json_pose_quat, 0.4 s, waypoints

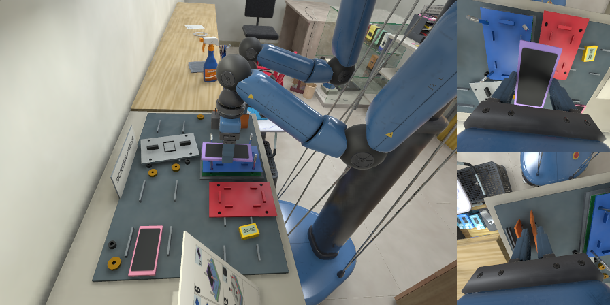R 337 -229 101, 0 0 -100, -1 100 0, 18. L 417 63 151, 0 0 -100, 4 100 0, 67. Base. Camera 470 555 593, -9 -73 -68, -100 6 6
{"right": {"position": [0.337, -0.229, 0.101], "rotation": [0.000, -0.004, 1.000, 0.001], "gripper": 0.018}, "left": {"position": [0.417, 0.063, 0.151], "rotation": [0.001, 0.021, 1.000, 0.001], "gripper": 0.067}, "base": [0.000, 0.000, 0.000]}

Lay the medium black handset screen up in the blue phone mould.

{"right": {"position": [0.337, -0.229, 0.102]}, "left": {"position": [0.394, -0.009, 0.143], "rotation": [-0.001, -0.001, 1.000, -0.001], "gripper": 0.061}}
